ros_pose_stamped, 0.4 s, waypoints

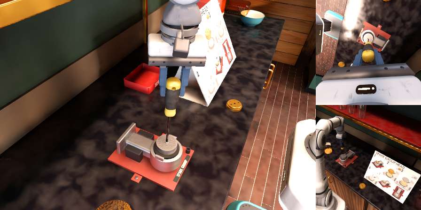R 484 242 1185, 2 2 -100, 86 52 3, 31. Base. Camera 319 640 1506, 34 -68 -65, -88 -47 2
pose: {position: {x: 0.4842, y: 0.2419, z: 1.1845}, orientation: {x: 0.492, y: 0.871, z: 0.013, w: 0.002}}
gripper: {position: 0.0312}
base: {forward: 0.0000, left: 0.0000, turn_left: 0.000}

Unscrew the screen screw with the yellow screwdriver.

pose: {position: {x: 0.4854, y: 0.2443, z: 1.1814}, orientation: {x: 0.042, y: 0.999, z: 0.003, w: 0.001}}
gripper: {position: 0.0003}
base: {forward: -0.0002, left: 0.0000, turn_left: 0.000}
